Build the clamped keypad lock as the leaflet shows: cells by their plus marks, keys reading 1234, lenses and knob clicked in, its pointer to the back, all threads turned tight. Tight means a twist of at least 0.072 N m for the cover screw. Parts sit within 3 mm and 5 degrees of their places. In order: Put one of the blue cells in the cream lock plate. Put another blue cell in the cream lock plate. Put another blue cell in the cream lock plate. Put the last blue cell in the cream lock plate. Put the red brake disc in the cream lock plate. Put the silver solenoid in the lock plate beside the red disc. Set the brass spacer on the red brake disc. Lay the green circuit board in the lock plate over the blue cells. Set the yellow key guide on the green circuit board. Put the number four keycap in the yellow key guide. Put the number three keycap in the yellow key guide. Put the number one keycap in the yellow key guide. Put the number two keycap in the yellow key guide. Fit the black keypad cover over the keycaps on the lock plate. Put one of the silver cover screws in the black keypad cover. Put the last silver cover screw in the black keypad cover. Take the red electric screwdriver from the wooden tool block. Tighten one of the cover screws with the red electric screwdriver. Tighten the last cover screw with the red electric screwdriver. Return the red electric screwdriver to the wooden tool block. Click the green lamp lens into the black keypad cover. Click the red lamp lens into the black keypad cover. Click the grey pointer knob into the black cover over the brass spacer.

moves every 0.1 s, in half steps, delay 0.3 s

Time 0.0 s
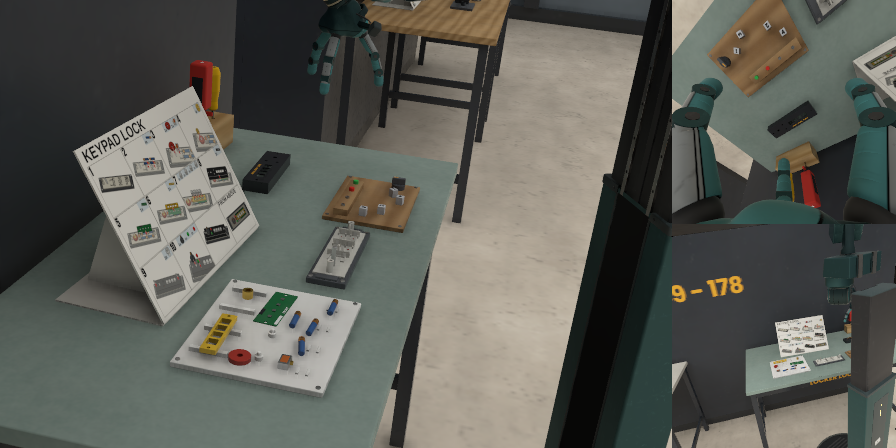C524 R507618699500600500402500481148t500416653i573542653m427542653e537556650

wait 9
R499500498500498500500
R498504496497486497500t500506500i495497500m505497500
R496510486491472495500t500512500i490494500m510494500
R492518460483460490500t500511500i490494500m510494500
R489530431477452486500t500509500i491495500m509495500
R488538408473444481500t500506500i491495500m509495500
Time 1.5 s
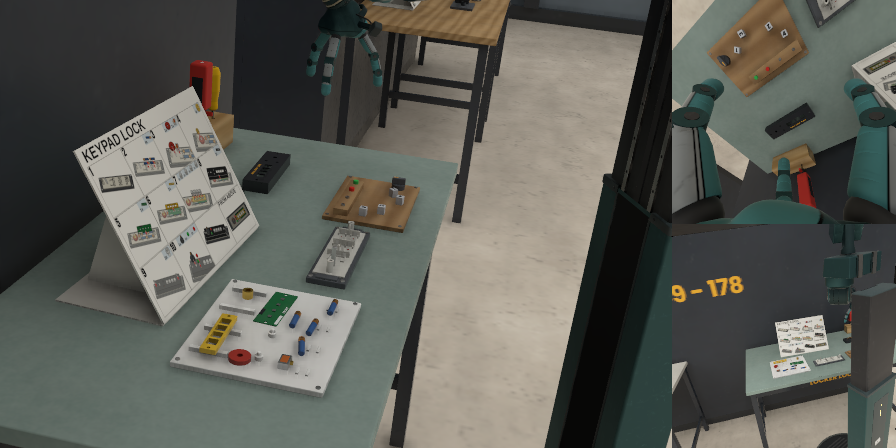C524 R507618698501600498403501474145t500419653i570540653m430540653e537556650

R486546393472440479500t500505500i491495500m509495500
R487546386472440479500t500505500i491495500m509495500
R489544385472442479500t500507500i491495500m509495500
R491544385473444481500t500508500i491495500m510495500
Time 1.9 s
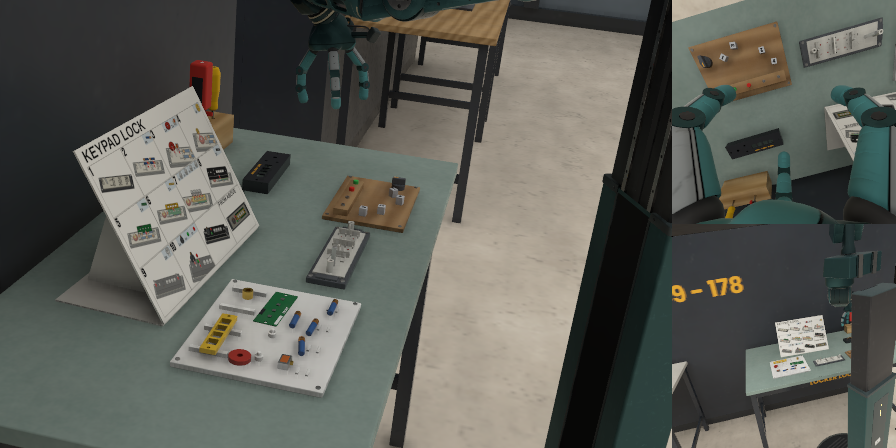C524 R505625682516597484420503440118t500431653i558533653m442533653e535563643

R491544385476444484500t500508500i490494500m510494500
R493542384478446488500t500508500i490494500m510494500
R494540381479448491500t500508499i490494495m510494494
R497538378481448495500t500508500i490494490m510494490
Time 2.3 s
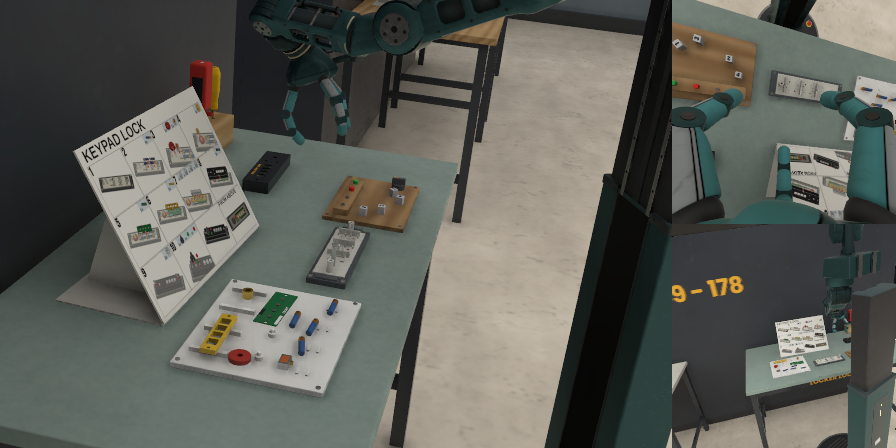C524 R503634658539589477452498412096t500440653i547527653m453527653e531575628

R499536377481448497500t500508500i490494486m510494486
R499536379481448501500t500512495i490494488m510494489
R498538380480448504500t500512491i490494493m510494493
R498538380482444508500t500511487i491495497m509495497
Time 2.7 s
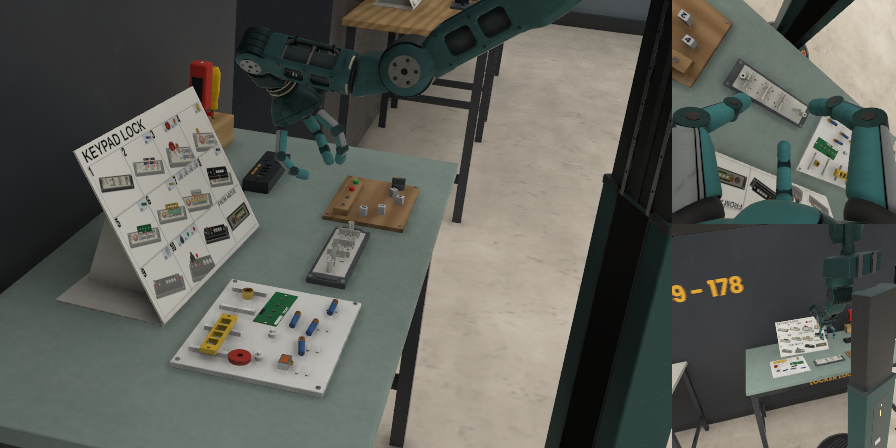C524 R502643633552584483489486402069t500450653i534519646m467519646e534587611

R497538382481442512500t500511488i495497499
R498540382480440515500t500510493i495497500m505497500
R498540382479438517500t500508497m503498500
R497540382478436520500t500506499
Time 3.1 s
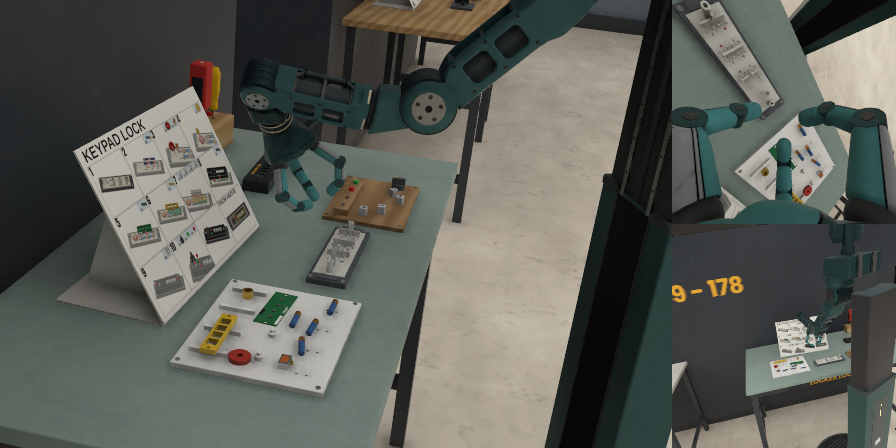C524 R502651607554584494530474408041t500464642i522513637m478513637e541597596

R497540382477436523500t500505500
R497538382478436524500t500504500
R499536383478438524500t500503499i498499499m502499499
R503534386478440524500t500505497i494496496m506496496
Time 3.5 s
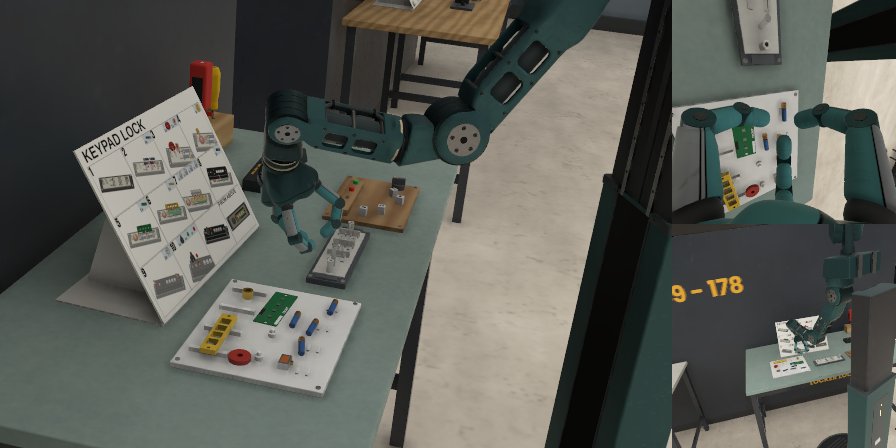C524 R501659583543590504571469436029t500474637i519511637m482511637e551605584

R505532392480442524500t500502500i500500499m499500500
R502530410481454523500i501501501m498501501
R498530434484468518500i503502502
R496532465489482509500
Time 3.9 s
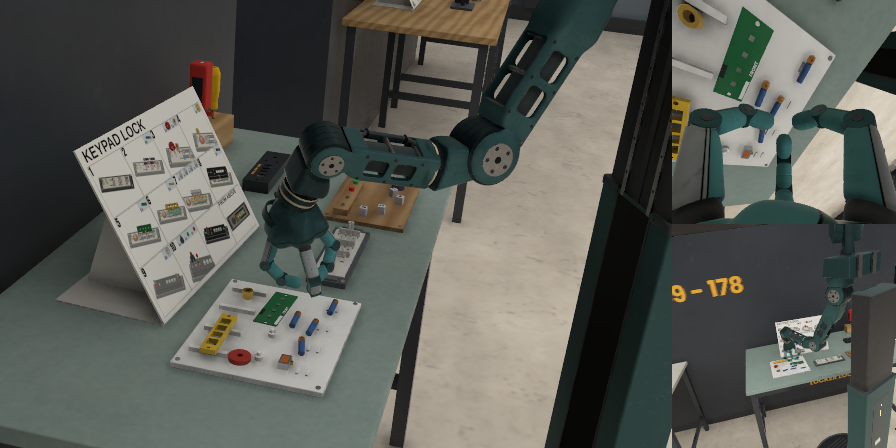C524 R501667558525597506595477480021t500480635i515509635m485509635e562610578

R497536488
R499524498496500502500
hold
R500500500
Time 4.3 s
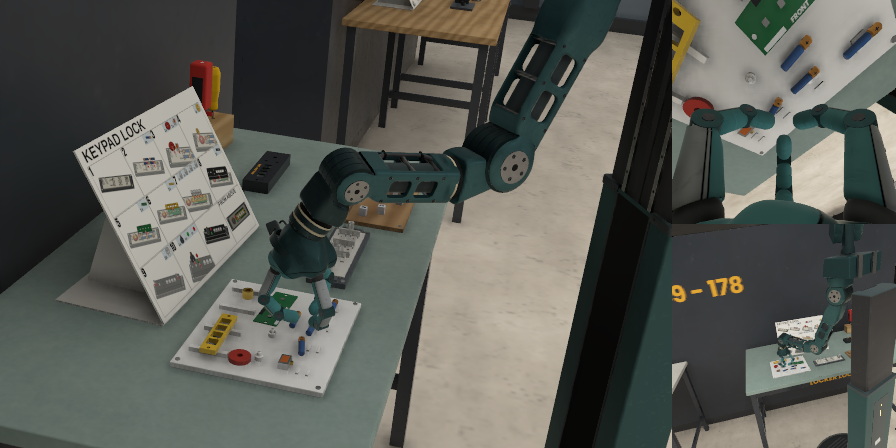C524 R501674546514599502599485502025t500479637i518510636m482510636e568612577

R500500500500500500500
hold
hold
hold
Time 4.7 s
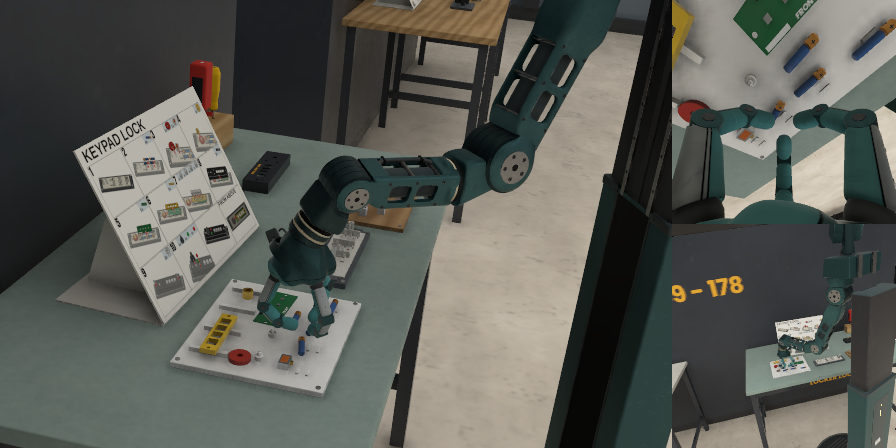C524 R500676546514599500599486502025t500479637i518510636m482510636e568612577

hold
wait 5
R498516494
R498532490
R498536490
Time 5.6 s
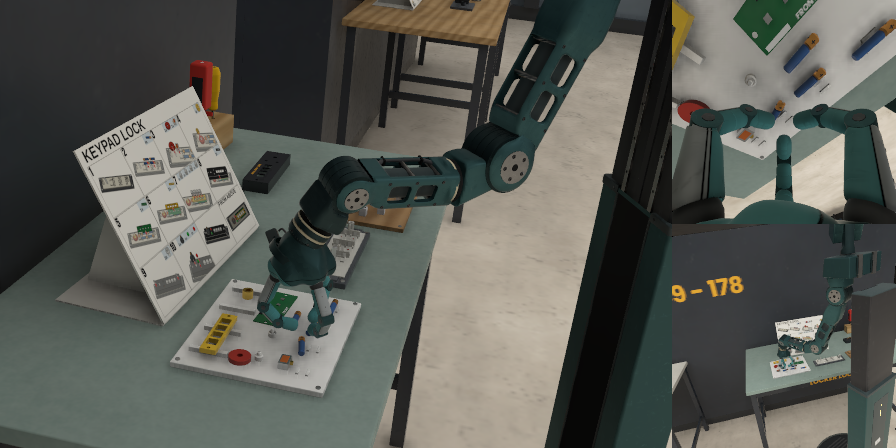C524 R500676546514599500599486502025t500479637i518510636m482510636e568612577

R499530492
R498516496498502501500
hold
R501500502
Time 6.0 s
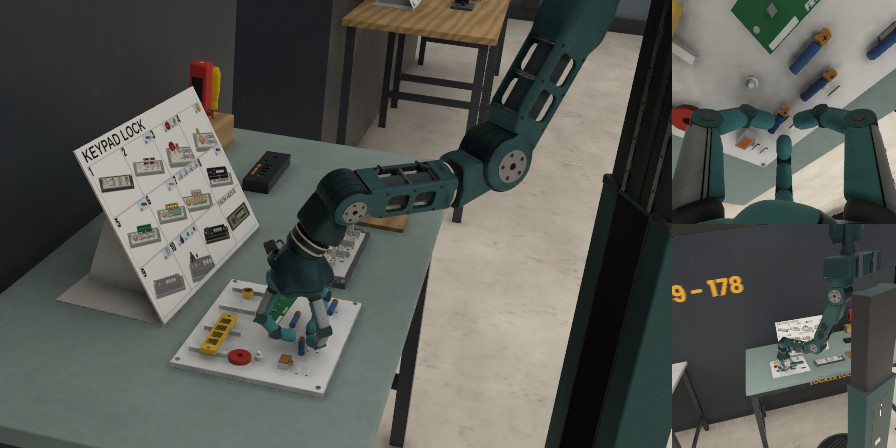C524 R500681544514599501599486502025t500479637i518510636m482510636e566611576

Rt500504500i498499500m502499500
Rt500506500i496498500m504498500
Ri496497500
Rt500504500i496497500m504498500
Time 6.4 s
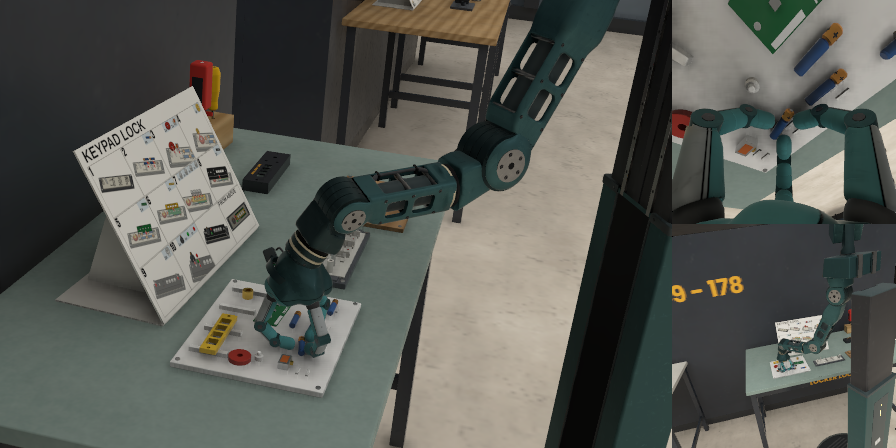C524 R500683544514599500599486501025t500479637i518510636m482510636e566611576

Rt500500499i499499499m501499499
Rt500501498i497498497m503498497
Rt500503497i495497496m506497496
Rt500505497i494497496m506497496
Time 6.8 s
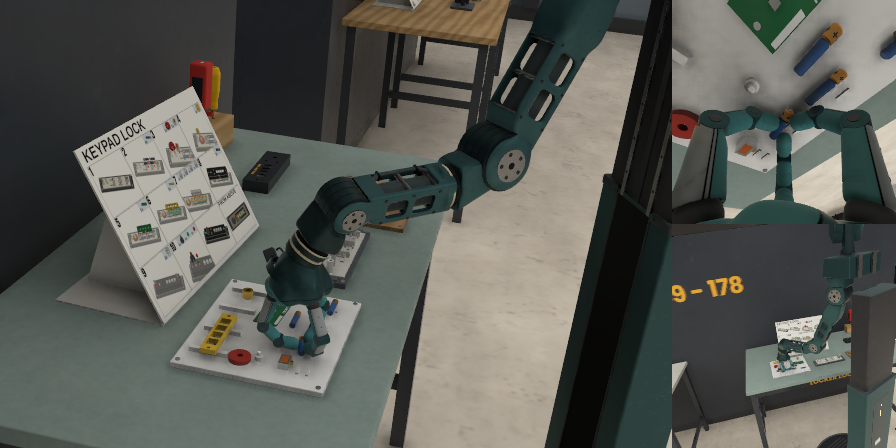C524 R500683544514599500599486501016t500485637i514508637m485509637e566611576

hold
Ri495497497m505497497
hold
hold
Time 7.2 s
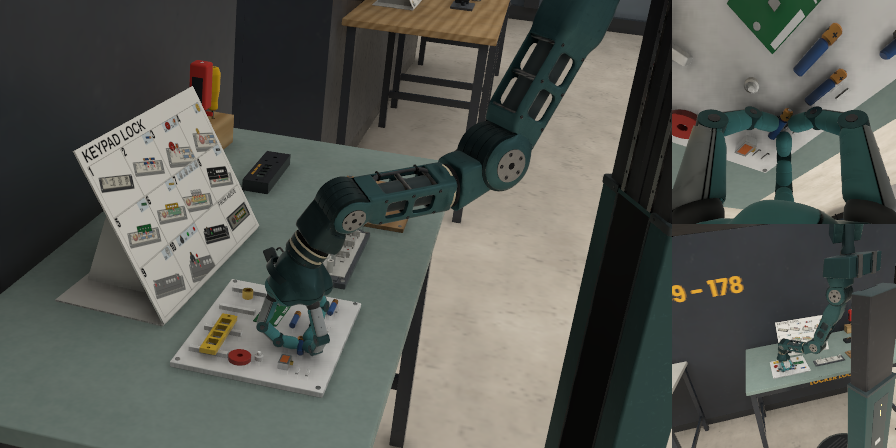C524 R500683544514599500599486501013t500484636i512507635m488507635e566611576

R500490500503500501500
R500480500504502500500
R500472504504512500500
R500468511502522499500
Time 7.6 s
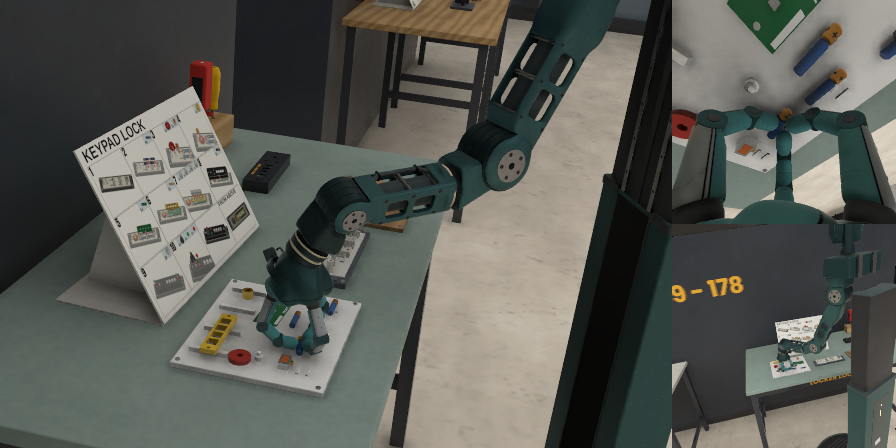C524 R500683544514599500599486501011t500484637i511506634m489506634e566611576

R505474522501536497500
R508484534498550496500i497498498m502498498
R510492539497560497500
R511496541495564498500
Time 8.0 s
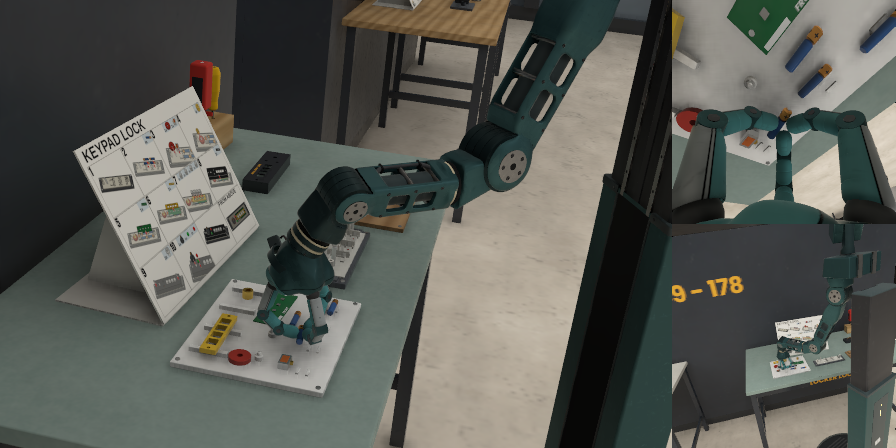C524 R500678545514599501599486493011t500484637i511506634m489506634e567611576

R509496542495568498500
R508496540496570500500
R509498542496570500500
R511498541494572502500
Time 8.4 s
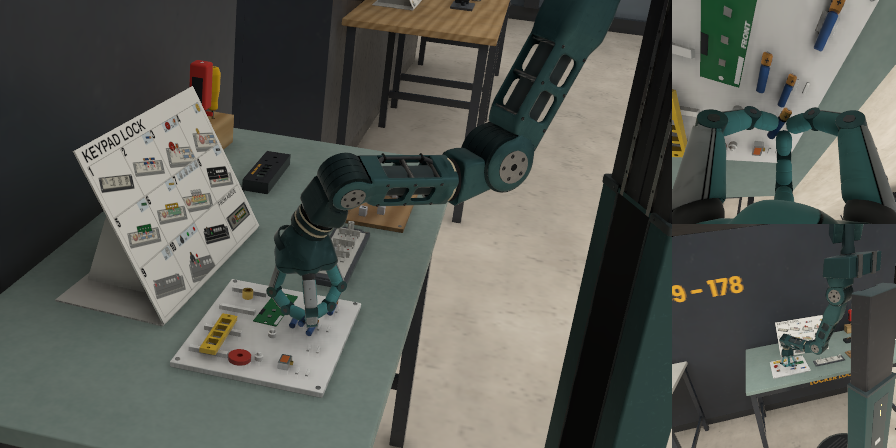C524 R502675552514599492588484454011t500484637i511506635m489506634e568612578

R510496539493572503500
R510496539493574503500
R510496539493574505500
R510498539493574505500
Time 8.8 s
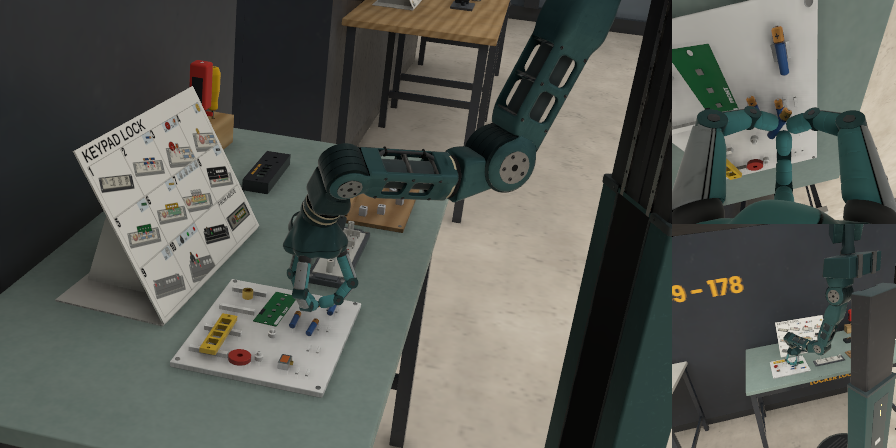C524 R504675561507598482553481418011t500484637i511506635m489506634e570613582

R510498539492574506500
R510498539490576508500t500507495i498498498m502498498
R510498539491576510500i498497498m502498498
R510498539489574511500i498497498m502498498
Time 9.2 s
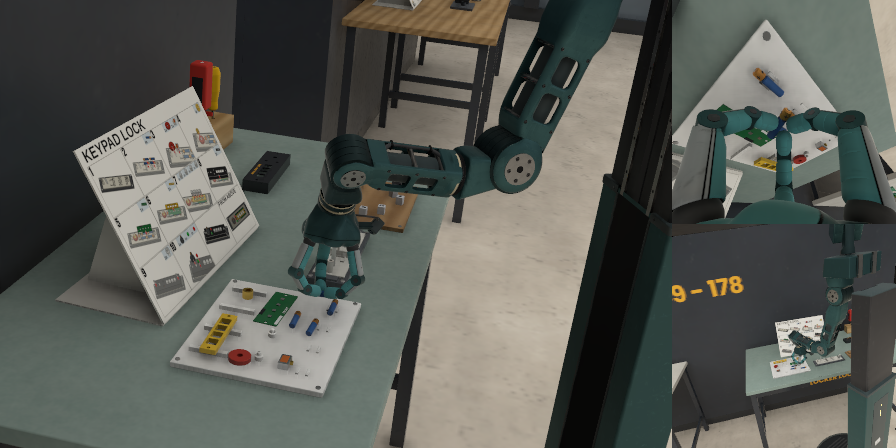C524 R505674569491597477504477403011t500484637i511506635m489506634e574615586

R509498537489574511500i498497498m502498498
R509498537489574509500i498497499m502498499
R509496537487574510500i498497499m501497499
R509496537488576512500i498497498m501497498
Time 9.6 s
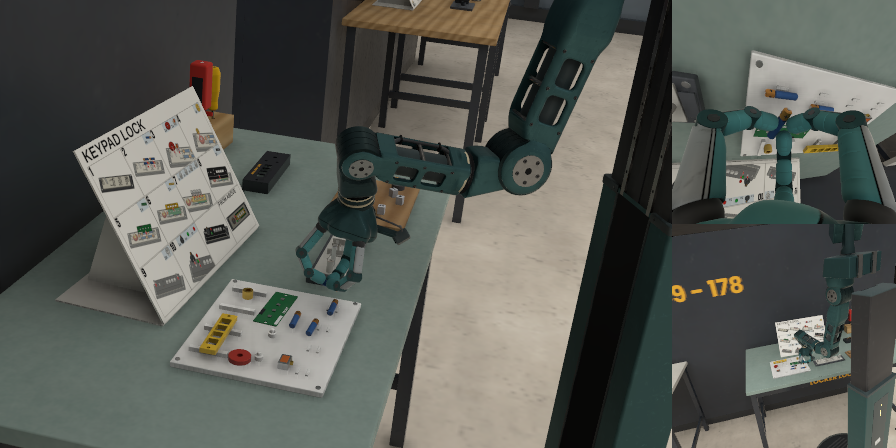C524 R507673577472594480455468417011t500484637i511506634m489506634e579617589

R507496538488576512500i498497498m501497498
R507496538487576510500i498497498m501497499
R509496537488576507500i498497498m501497499
R509496537487576505500i498497498m501497499
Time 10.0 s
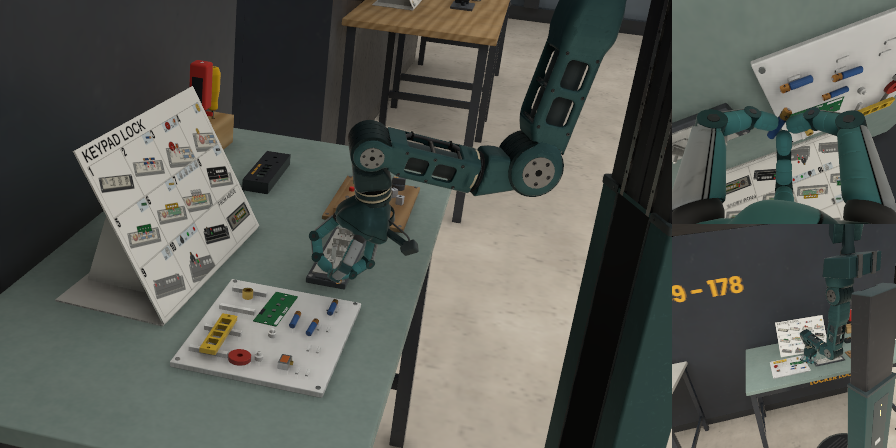C524 R508672586456590491421457455011t500484637i511506635m489506634e585618592

R509494537486578504500i499497498m501497498
R509494537486578504500i499497498m501497498
R509494537486578504500i499497498m501497498
R510494539486578502500i499497498m501497499
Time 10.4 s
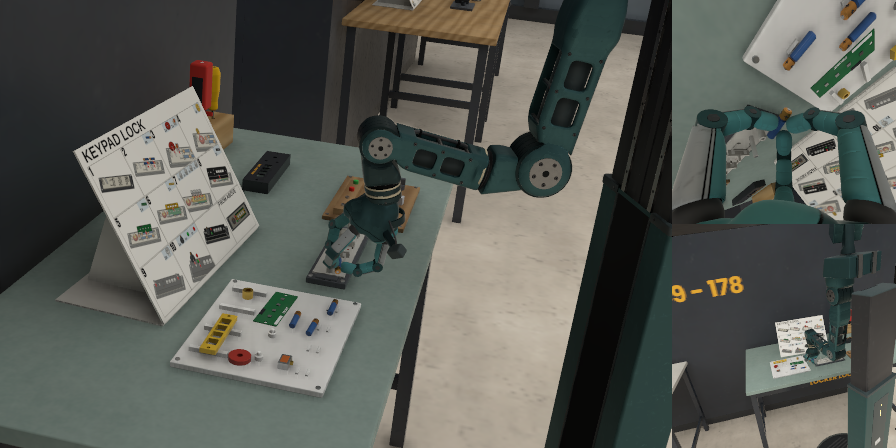C524 R510672594451587509413451507011t500484637i511506635m489506635e589618593

R508494540487578501500i499497498m501497499
R505492539488578503500i499497498m501497499
R505494539488578503500i499497498m501497498
R507494538486578504500i499497499m501497499
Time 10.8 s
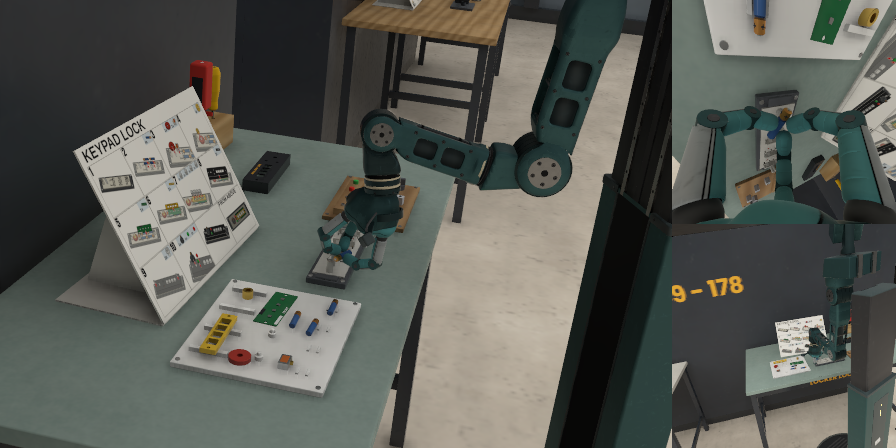C524 R512670603460588526433453558011t500484637i511506635m489506634e589618594

R507494538487578505500i499497499m501497499
R505492539490578506500i499497499m501497499
R505492539490578506500i499497499m501497499
R507492538490578506500i499497499m501497499
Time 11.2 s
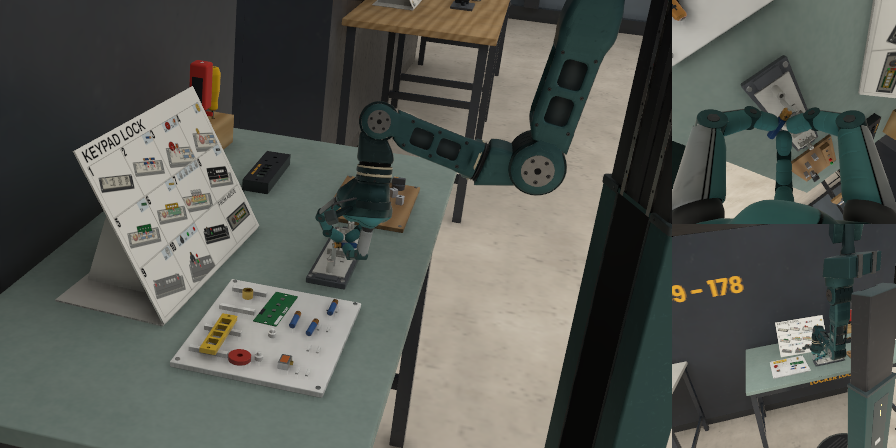C524 R514669611477590536477459588011t500484637i511506634m489506634e588618595

R508494540488578507500i499497499m501497499
R508494540489576509500i499497498m501497499
R508494540491576510500i499497498m501497498
R508494540492574512500i499497498m501497498
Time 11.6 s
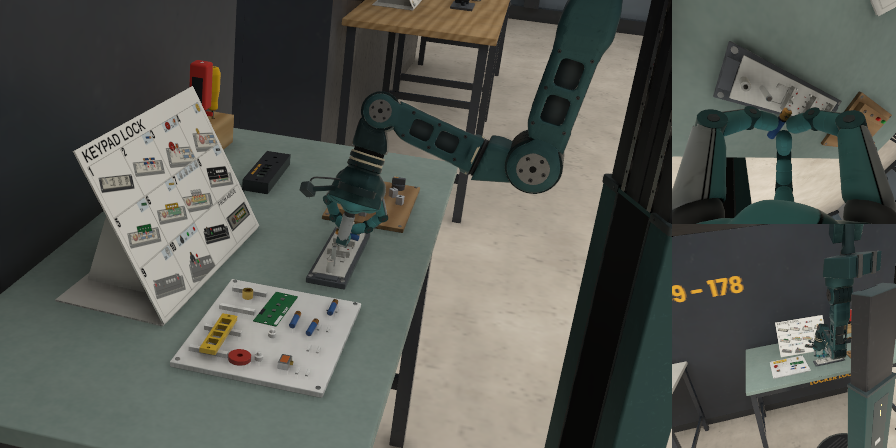C524 R516668619495593537532467589011t500484637i511506635m489506635e587618596

R510494539492574512500i499497499m501497499
R511492541492572512500i499497499m501497499
R508492540491570515500i499497499m501497499
R508496540494568516500i499497499m500497499
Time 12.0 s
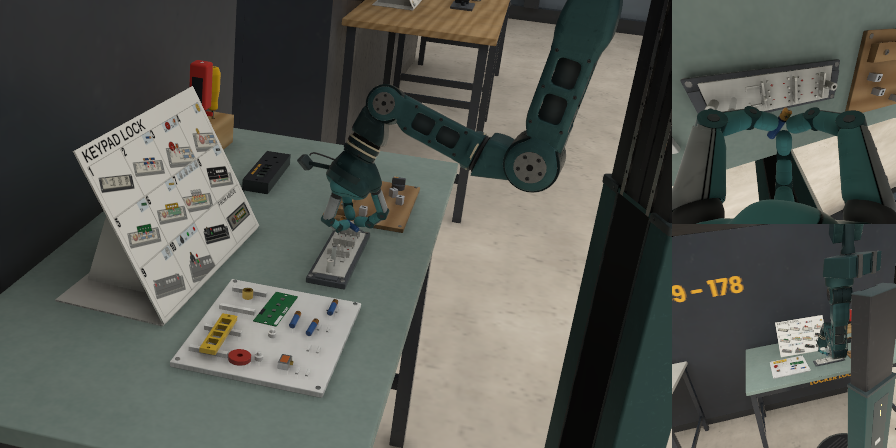C524 R518666628506596529576477560011t500484637i511506635m489506634e588618597

R508500540495564515500i499497499m500497499
R506506536495558515500i499497499m500497499
R506524526496546510500i499497499m500497499
R506540515498530505500i499497499m500497499
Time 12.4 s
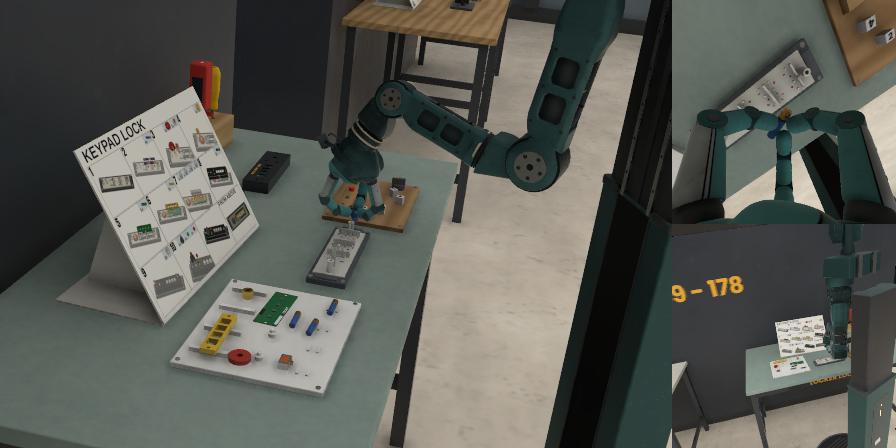C524 R520665636509598518598489514011t500484637i511506635m489506635e589618598

R503540507503516501500i499497498m500497499
R501532502504506500500i499497498m500497499
R500518500504502500500i500497498m500497499
Ri500497499m500497499
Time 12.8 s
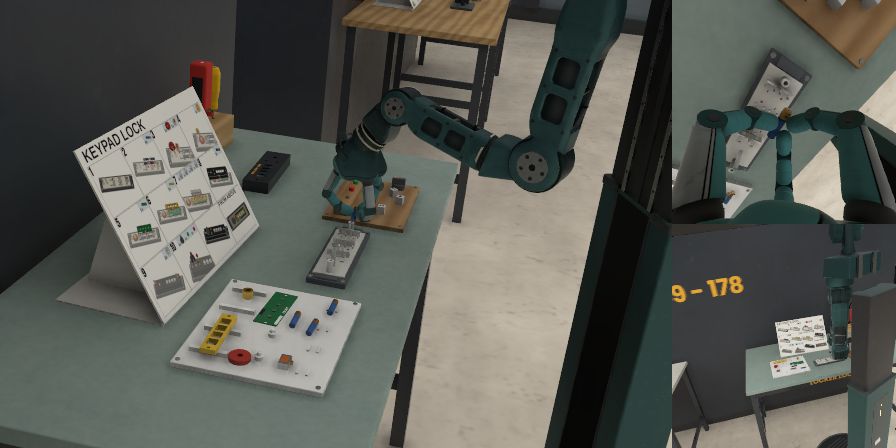C524 R521670642506599512598496481011t500484637i511506635m489506635e591618598

Ri500497499m500497499
Ri500497499m500497499
Rt500506496i496498497m503498497
hold
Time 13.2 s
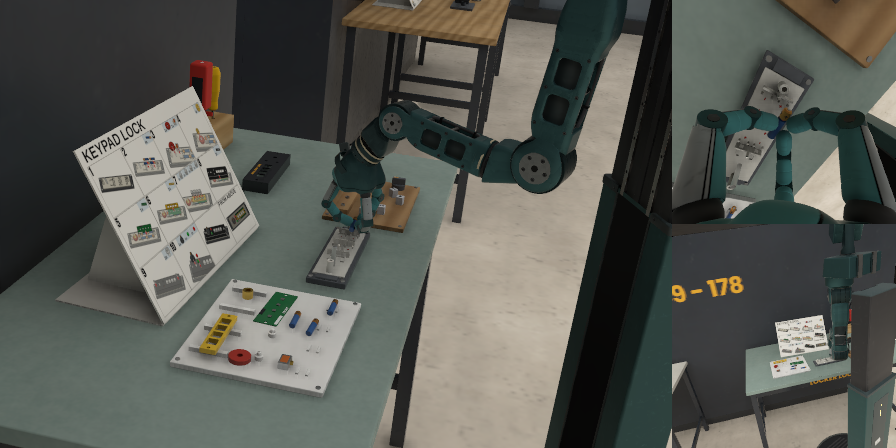C524 R521674642507599514597497477011t500484637i511506635m489506635e591618597

hold
R500506500
R500512500
R500518500
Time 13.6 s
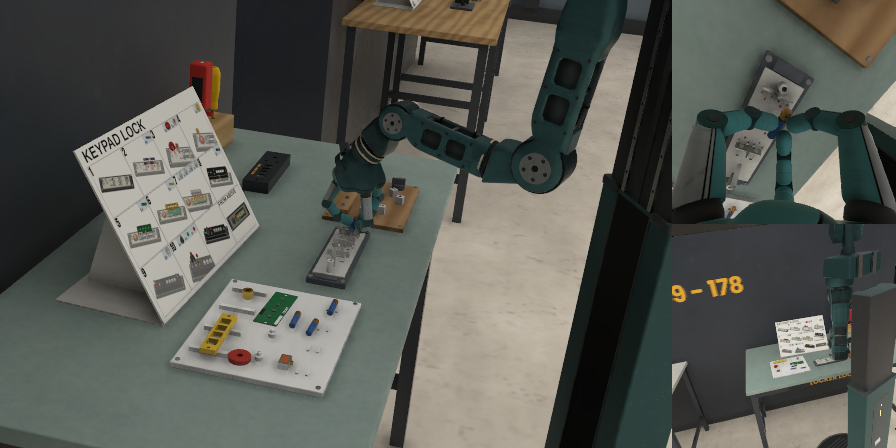C524 R521674642507599514597497477011t500484637i511506635m489506634e591619597

R499520503498500501500
R500514500
R499506498
R498504496
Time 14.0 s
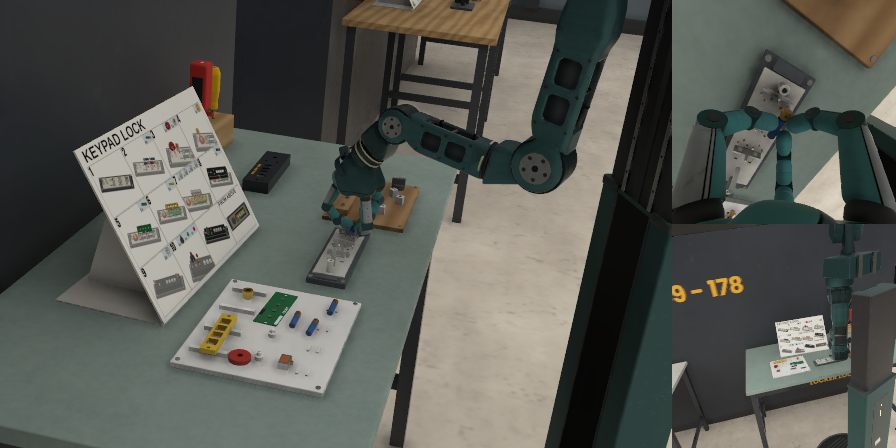C524 R521676642507599514597496477011t500484637i511506635m489506634e591619597

R498504496
R498504496496498502500
R500504500492498501500
R501508502484500502500
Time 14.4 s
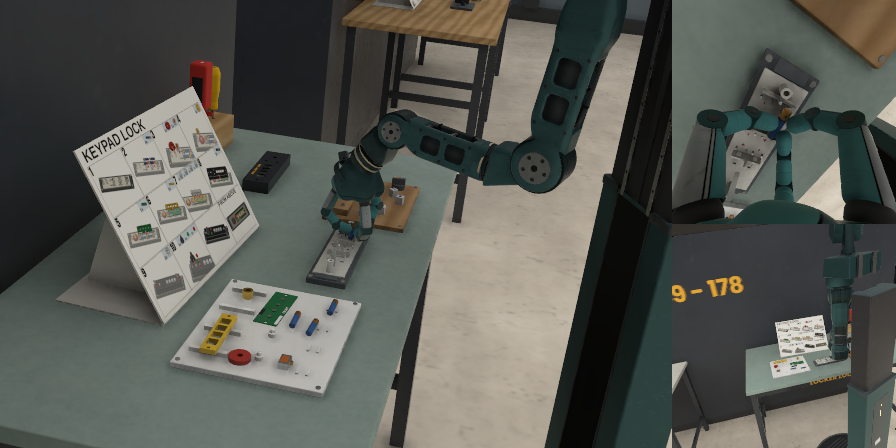C524 R521679642507599513597497477011t500484637i511506635m489506634e591618597

R501512502480500504500
R500512500483500505500
R500506500488500503500
R500502500
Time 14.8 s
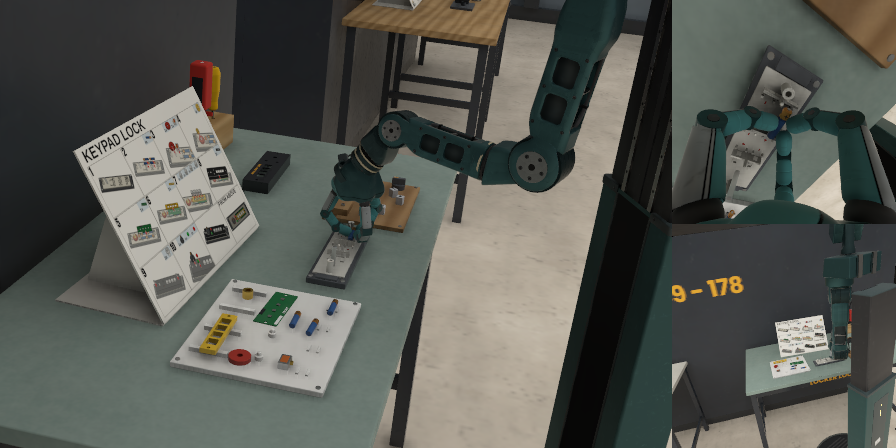C524 R521680642505600507598496478011t500484637i511506635m489506634e590618598

R500502500
hold
hold
hold
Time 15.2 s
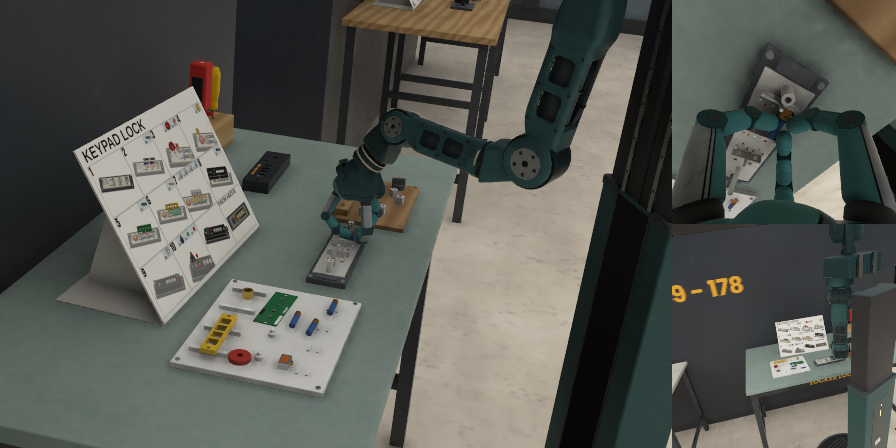C524 R521681642503600498598496479011t500484636i510506634m489506634e589618600

Rt500505497i498499498m502499498
Rt500502498i501501500m499501500
Rt500499500i505503502m496503502
Rt500497500i506503502m494503502
Ri506503502m495503502
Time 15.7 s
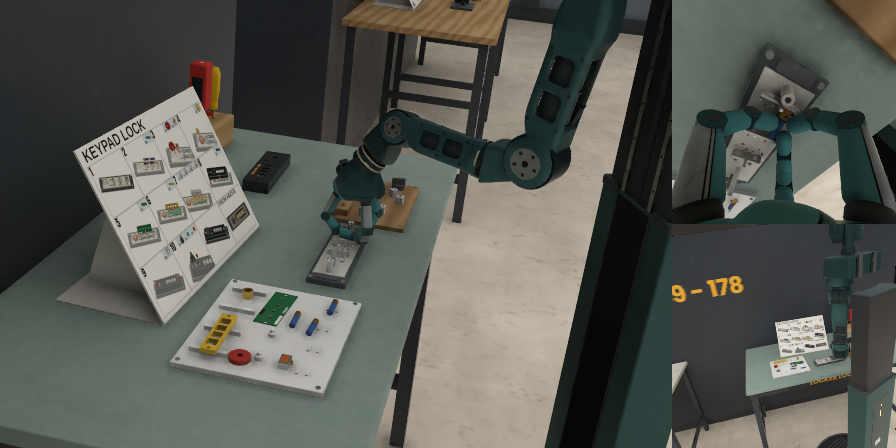C524 R521681642503600498598496479011t500484636i511506634m489506634e589618600

Ri503502501
hold
hold
R500486500
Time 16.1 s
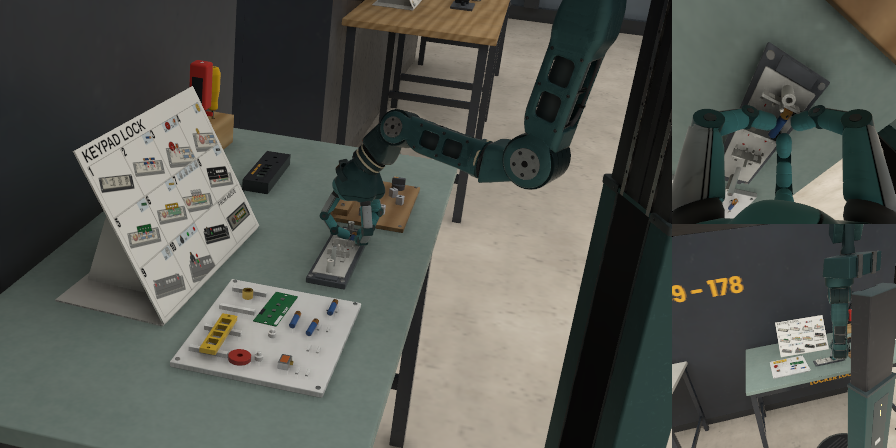C524 R521681642503600498598496479021t500481636i516509636m484509636e589618600

R498468496500498500500i502501501
R496446484500488500500i501500500
R491438469498476501500
R483456444497456499500
R476480421497438499500
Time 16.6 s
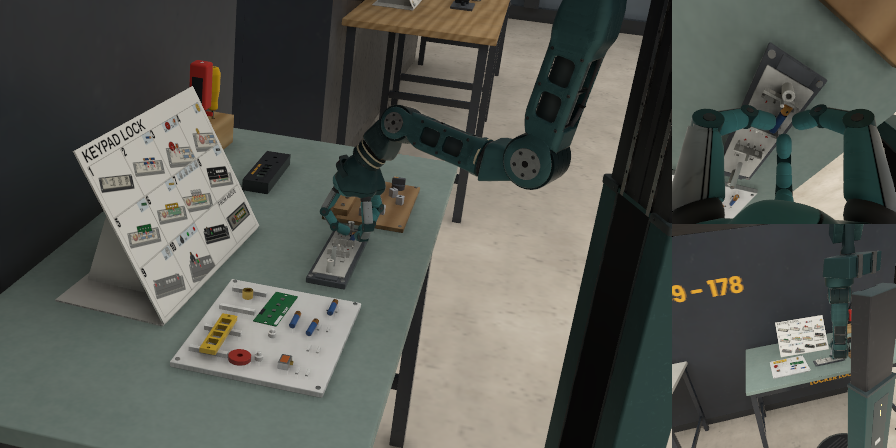C524 R521678641503600498598497479023t500481636i517510636m483510636e589618600

R471492408497428499500
R469496405496422500500
R468498403496420500500
R467498401494420500500
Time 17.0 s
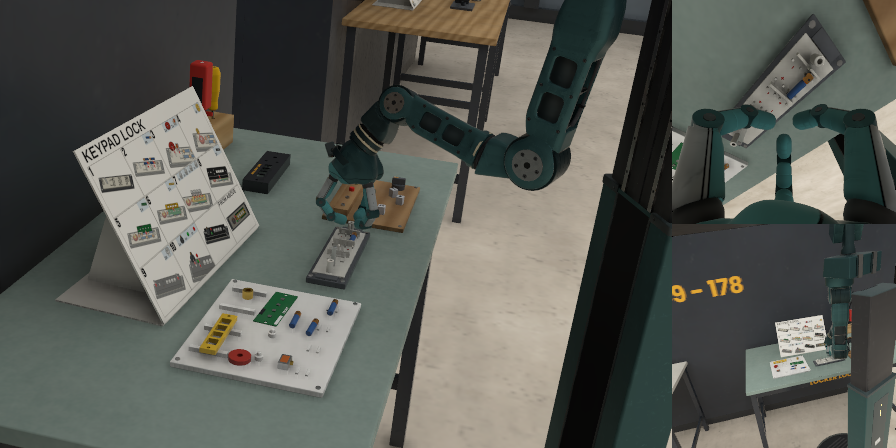C524 R518669630504600498600496509023t500480636i517510636m483510636e589618599

R467496401494422500500
R469496400494422500500
R469496400494422500500
R469496400494424500500
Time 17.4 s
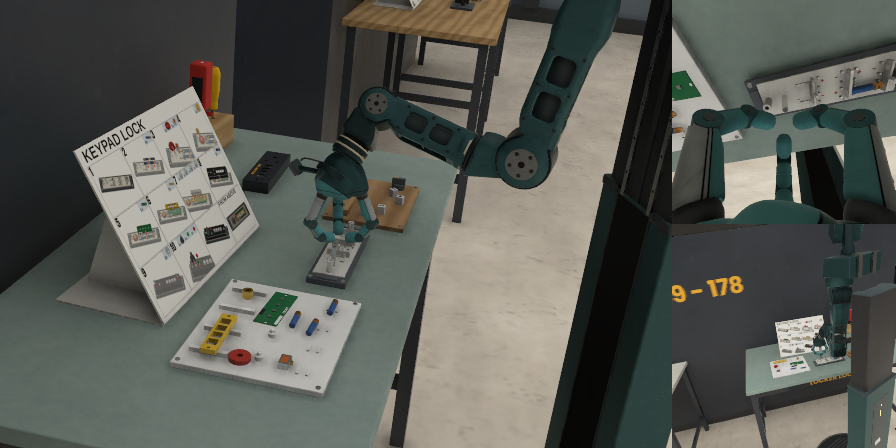C524 R511668610505600499578497562023t500480636i517510636m483510636e583617599

R467496401494424500500
R467496401495426498500
R469498405495430498500
R472502412494438500500
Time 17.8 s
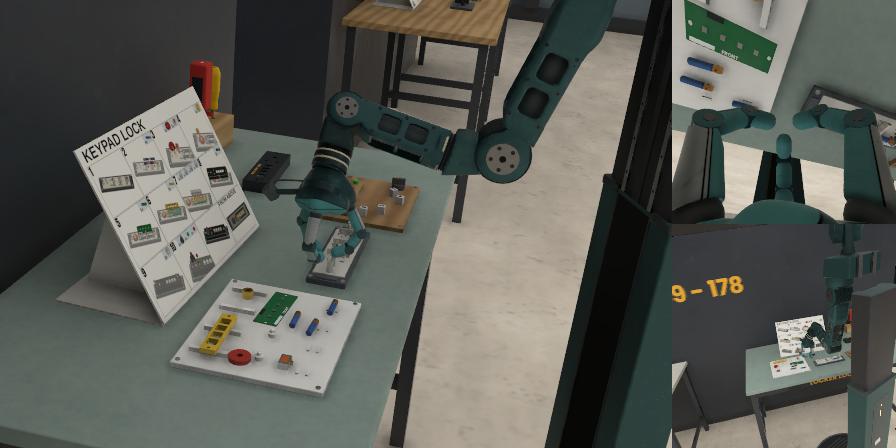C524 R505667589505600499533499594023t500480636i517510636m483510636e572615597

R480522432494452500500
R489540457496470500500
R494542481498486501500
R498532494
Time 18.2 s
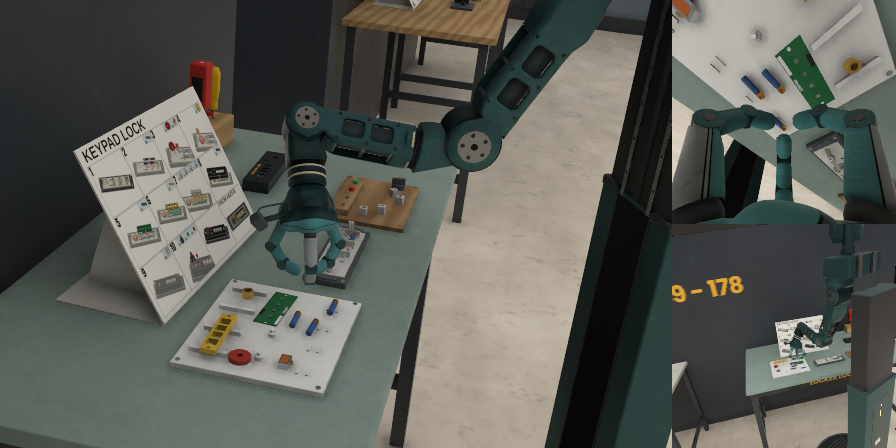C524 R498667569507600499482502598023t500480636i517510636m483510636e557609591

R500518500500500500500
R500506500500500500500
hold
R500500500
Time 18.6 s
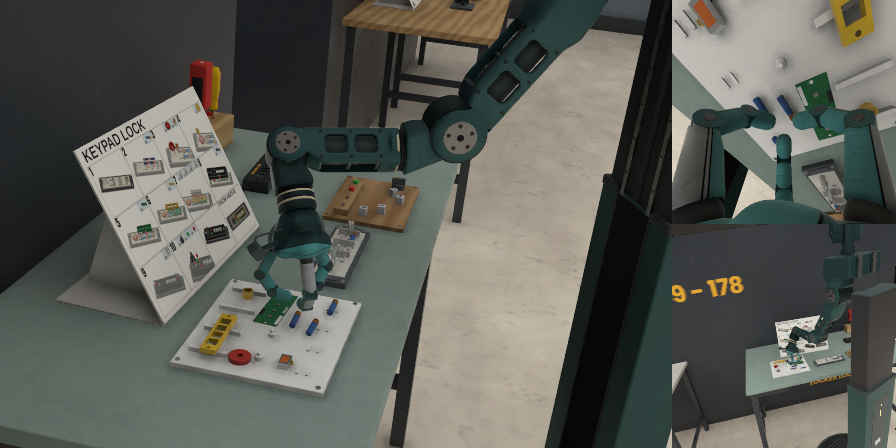C524 R497675563507600499468503595023t500480636i517510636m483510636e551605588

hold
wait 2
R501518502
R503534501
R500536500
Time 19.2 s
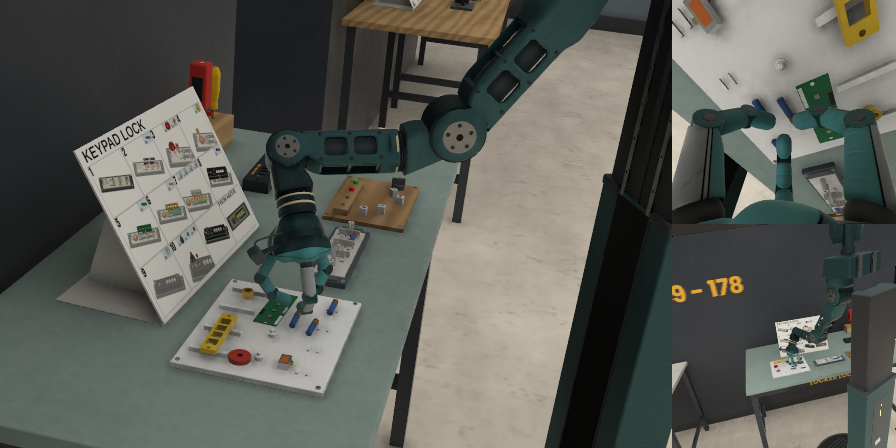C524 R497676563507600499468503595023t500480636i517510636m483510636e551605588

R500526500
R500514500
hold
R500500500
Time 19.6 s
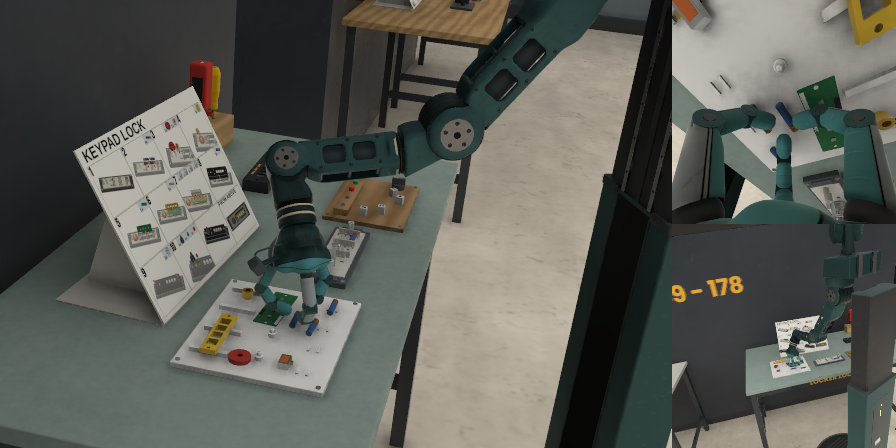C524 R497681563507600499468503595023t500480636i517510636m483510636e550604588

Rt500503500i498499500m502499500
Rt500505500i496498500m504498500
hold
Rt500504500i496498500m504498500
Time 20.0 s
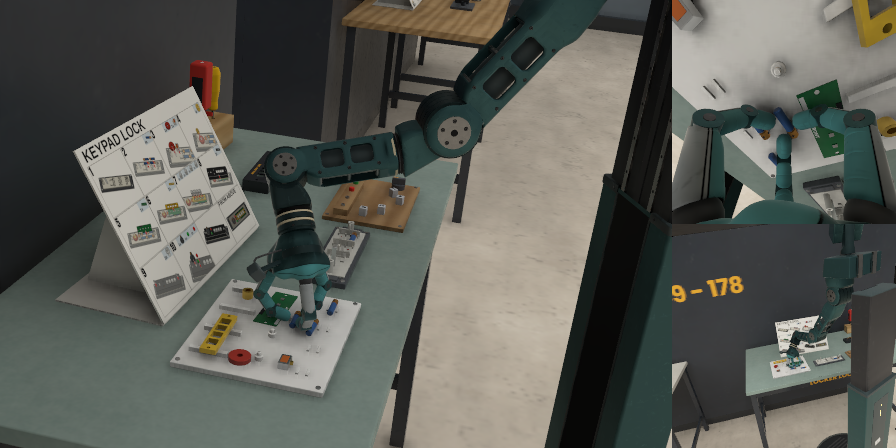C524 R497683563507600499468503595023t500480636i517510636m483510636e549603588

Rt500501499i498499499m502499499
Rt500502498i496497497m504498497
Rt500504497i493496495m506496495
hold
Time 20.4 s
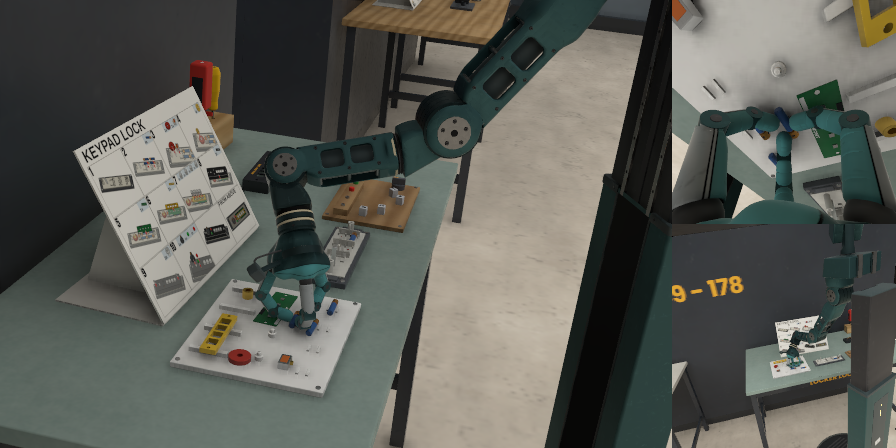C524 R497683563507600499468503595014t500486636i514508637m487508637e549603588

hold
hold
R500490500
R501480502498498501500t500503498
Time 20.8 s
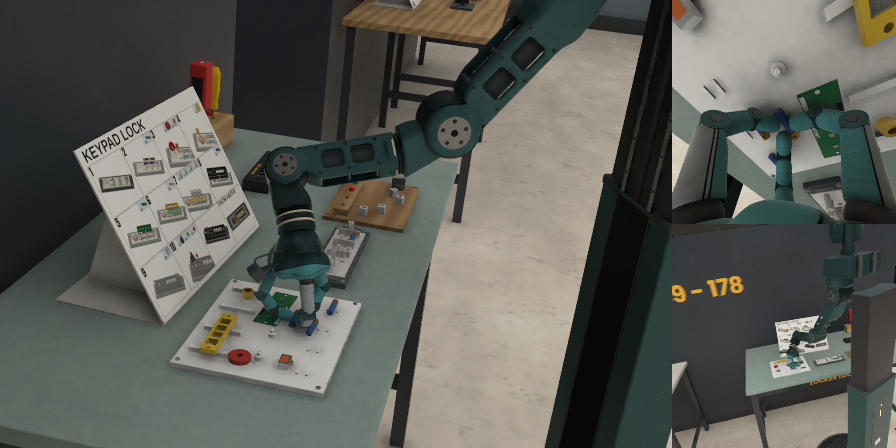C524 R497683563507600499468503595012t500487635i514508636m489507635e549603588

R503470507498488505500
R505466517498474510500
R507472532500458520500
R508484544502446530500
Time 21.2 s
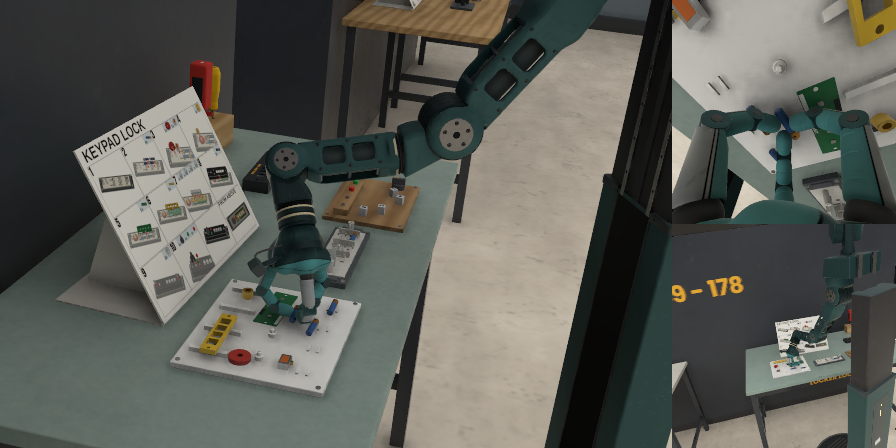C524 R497680563506600498467504594011t500487635i514508636m489506635e550604588

R509492553504438535500
R509494557507436538500
R510494556508434540500
R510494556510434539500
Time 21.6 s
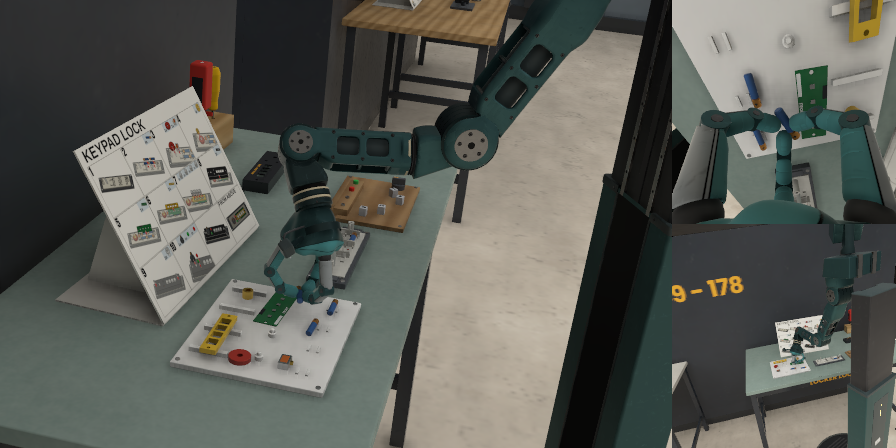C524 R498675571489599497438496578011t500487635i514508636m489506635e557608590

R510490556514432538500
R510488556517432536500
R513484557521432530500
R515482557523430525500
